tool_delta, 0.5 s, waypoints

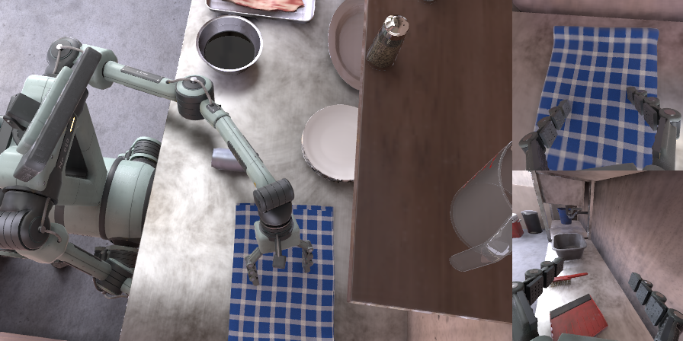R 56 1359 227, 46 31 83, 85 10 -51, 116. L 98 1088 160, 12 88 -47, -97 0 -25, 104. Camera 2013, 4 94 35, 100 -4 0

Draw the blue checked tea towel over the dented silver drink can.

L493499514500500500500
